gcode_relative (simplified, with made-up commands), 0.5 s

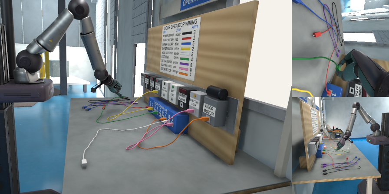R 551 157 103, 73 -1 -68, 0 100 -1, 3, tips 15 34 124, 16 60 126, 7 45 63, -10 43 56, -22 42 51. Base. Camera 276 -1166 392, 31 93 -21, 95 -31 6

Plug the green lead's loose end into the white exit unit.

G91 G1 X-0.9 Y-0.2 Z0.7 A0.0 B0.0 C0.0 S0.0
M100 (base) 46.0 0.3 0.1
